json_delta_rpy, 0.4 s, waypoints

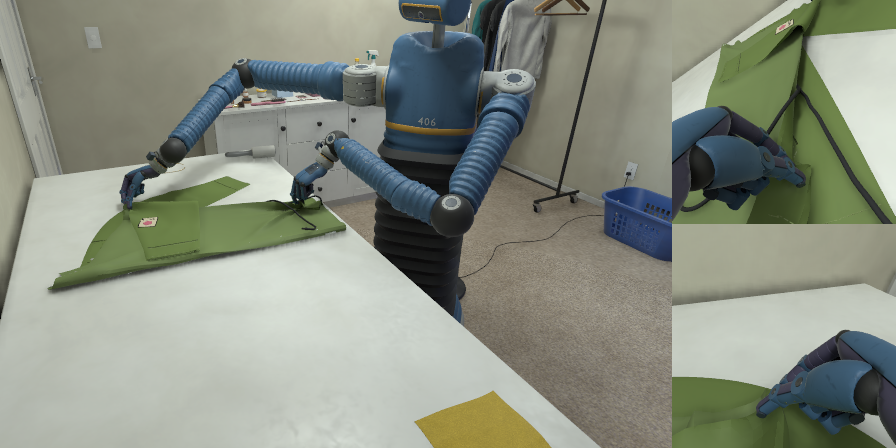R 500 -922 26, 61 0 -79, 0 -100 -1, 0, tips 20 38 144, 15 53 141, 7 38 66, -10 36 58. L 278 -379 27, -11 -17 -98, -82 58 -1, 0, tips 17 -46 143, 14 -62 142, 6 -37 67, -9 -36 58. Camera 1633 191 682, -85 -28 -45, -32 95 1

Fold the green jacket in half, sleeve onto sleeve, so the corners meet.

{"right": {"position": {"x": 2.4, "y": -2.0, "z": 1.1}, "rotation": {"roll": -0.2, "pitch": 0.0, "yaw": 0.1}, "thumb": {"thumb_x": -0.7, "thumb_y": 44.8, "thumb_z": -13.3}, "index": {"index_x": 7.1, "index_y": -40.1, "index_z": -24.3}, "middle": {"middle_x": 0.1, "middle_y": -0.5, "middle_z": -0.4}, "ring": {"ring_x": 0.0, "ring_y": 0.0, "ring_z": -0.1}}, "left": {"position": {"x": 0.8, "y": -0.3, "z": -1.3}, "rotation": {"roll": 1.3, "pitch": 0.2, "yaw": 0.0}, "thumb": {"thumb_x": 2.7, "thumb_y": -35.8, "thumb_z": -12.0}, "index": {"index_x": 7.7, "index_y": 48.5, "index_z": -26.3}, "middle": {"middle_x": 0.4, "middle_y": 0.3, "middle_z": -0.6}, "ring": {"ring_x": 0.0, "ring_y": 0.0, "ring_z": -0.1}}}
